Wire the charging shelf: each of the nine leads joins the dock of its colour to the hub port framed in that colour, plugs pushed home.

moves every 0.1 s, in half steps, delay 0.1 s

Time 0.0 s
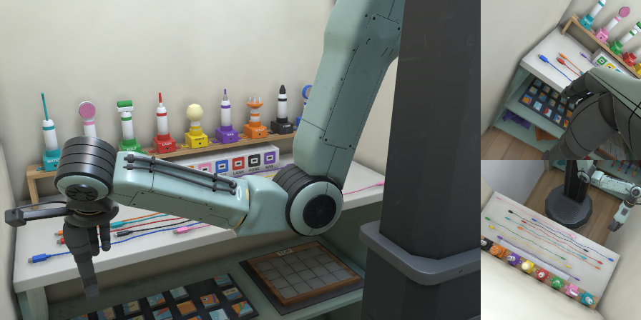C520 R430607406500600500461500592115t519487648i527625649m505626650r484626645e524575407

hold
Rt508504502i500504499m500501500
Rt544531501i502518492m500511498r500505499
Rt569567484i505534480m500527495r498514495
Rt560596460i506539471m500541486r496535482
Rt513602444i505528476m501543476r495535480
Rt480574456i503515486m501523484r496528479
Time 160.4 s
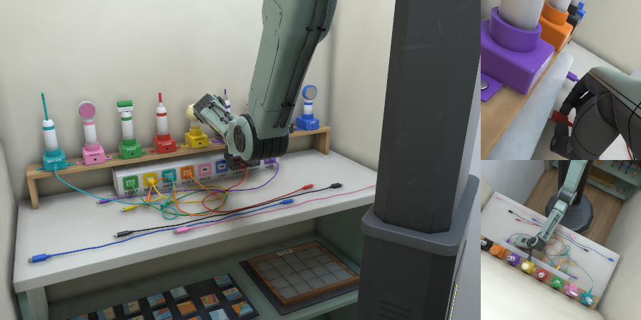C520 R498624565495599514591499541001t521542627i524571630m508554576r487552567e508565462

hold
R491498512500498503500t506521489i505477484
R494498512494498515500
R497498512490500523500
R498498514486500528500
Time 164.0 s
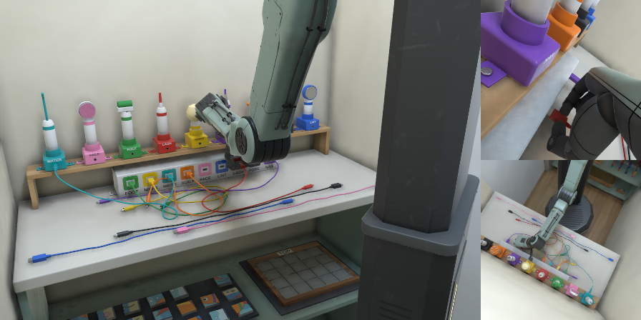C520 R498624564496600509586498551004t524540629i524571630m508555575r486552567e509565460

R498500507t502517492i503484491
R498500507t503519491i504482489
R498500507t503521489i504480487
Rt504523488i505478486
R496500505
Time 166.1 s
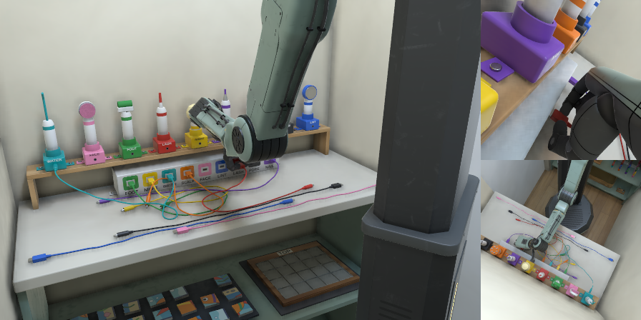C520 R498624565506599514585487551002t524542627i524571630m508554576r486552567e507565461

R496500511494500515500
R497500510492498519500
R496498508495498514500
hold
R495500509498500501500
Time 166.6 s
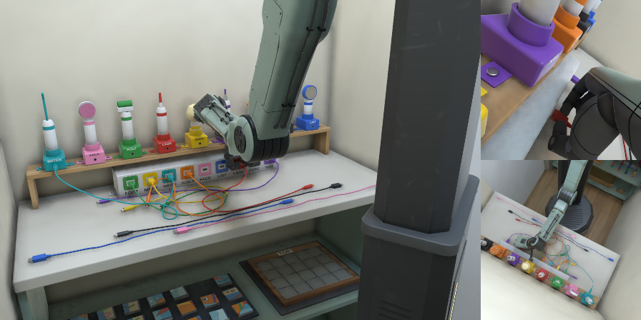C520 R498624565497599510586497551002t524541628i524571630m508554576r486552567e508565461

hold
hold
R493498510503510510500
R491496512509520518500
R488496514513522517500
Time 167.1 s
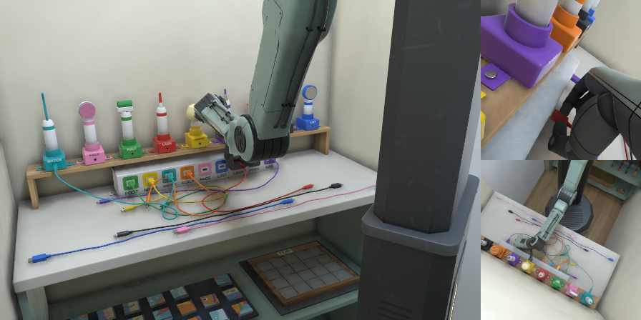C520 R498624565495599511587499549002t523541628i524571630m508554576r486552567e509565461

R487498515517518512500
R489498519512510506500
R491496522
R490494523501500502500t505523487i505478487
R487496523
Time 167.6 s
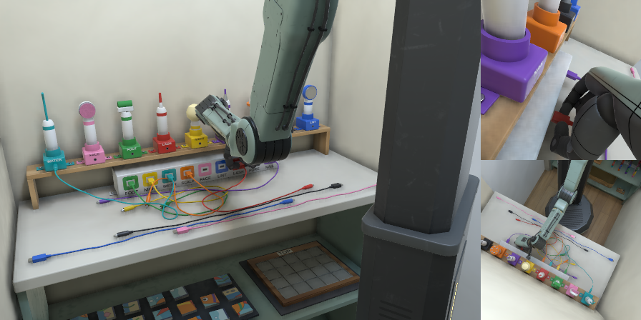C520 R497624566489597522593503537001t521542628i524571629m508554576r486552567e509566460

hold
hold
R493496508t505517491i504483491
R495496504t501506497i501493497
R497496502t500499500i500499500
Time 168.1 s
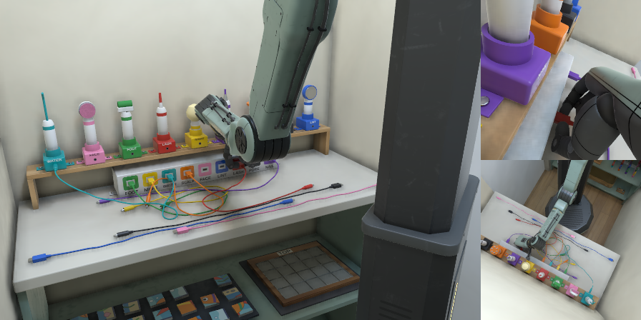C520 R496624568488597522593503536001t519542628i524571630m508554576r486552567e509565461

Ri500500499
Rt500500499i500500499
Rt500500499i500500499
Rt501497500i500502500
Rt501496500i500502499
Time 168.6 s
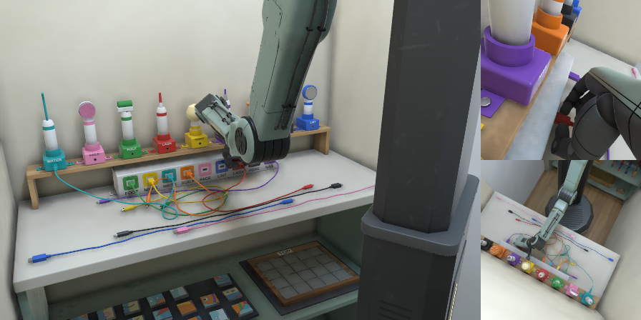C520 R496624568488597522593503537005t519540628i524573630m508554576r486552567e509565460

Ri500502499
R500500497t500499500
R503496490t500501500i500501500m500499502r500499502
R508492484t501500501i499501501m500499507r500497507
R511490479t502499501i500501501m500498509r500497508
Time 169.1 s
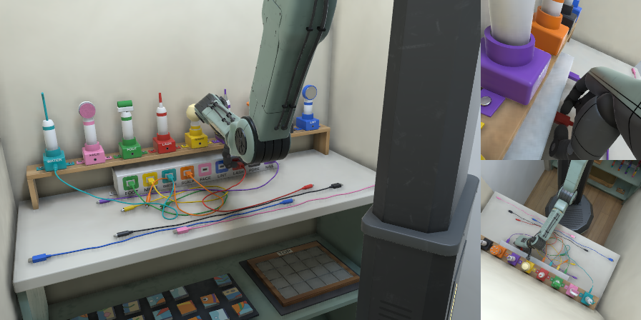C520 R496623567488597522593503537009t519537628i524576629m508554576r486552567e509566460

R514492472i500501501m500499509r500497508
R512494470t502499500m500500506r500499506
R512496476m500501504
R507498487r500500502
Rr500500501
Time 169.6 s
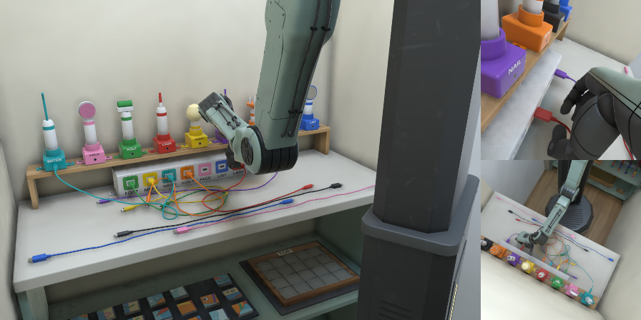C520 R499621560488597522593503537010t522536628i524577630m508552588r487548578e512569453

hold
hold
R501482494
R509464488497498500500
R529458485492490499500
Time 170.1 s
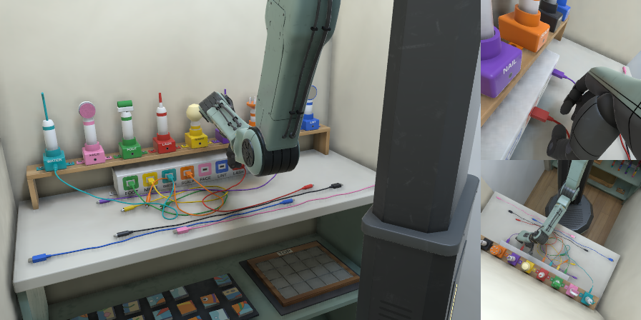C520 R500620559488597522593503537010t522536628i524577630m508553589r487548579e513569452

R549460485484478499500
R566472487479466499500
R575488490478458497500
R575498493479452496500
R574502491482450496500
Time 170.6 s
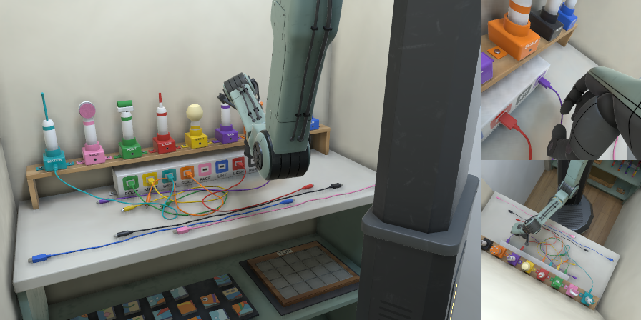C520 R512611555486599507584508554010t522536628i524577630m508553589r487548579e519571449

R573506490486448495500
R571508491491446495500
R570510489492446493500
R570510489497446492500
R567510489501446492500
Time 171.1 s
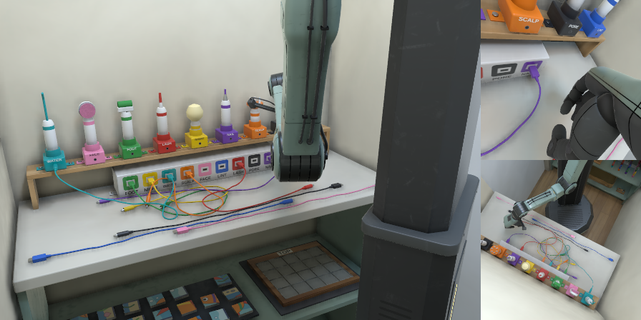C520 R535613552494599486544516589010t522536628i524577630m508553589r487548579e526571447

R566512487503446490500
R566512487506448488500
R567512486510450487500
R566512484512452486500
R562512485513454485500
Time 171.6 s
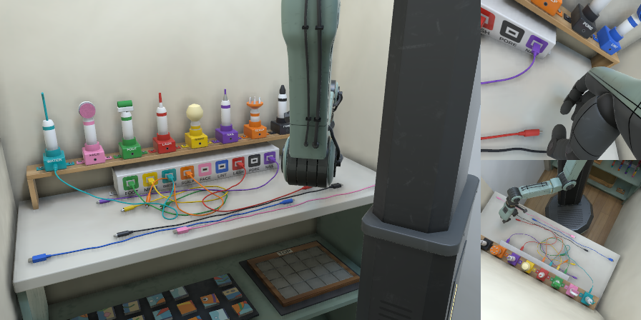C520 R554616549510599491496510599010t522536628i524577630m508553589r487548579e532572443

R556512487515462483500
R547510489513470485500
R534506492510478487500
R525504493508486491500
R512504496504492495500
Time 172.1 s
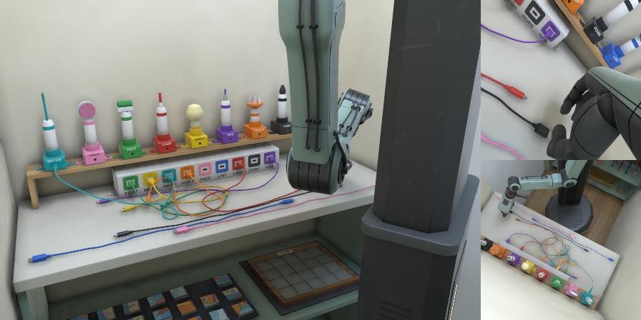C520 R569619546524597509464500593010t522536628i524577630m508553589r487548579e534573438

hold
hold
hold
R496520498500498500500
R493542498500496500500
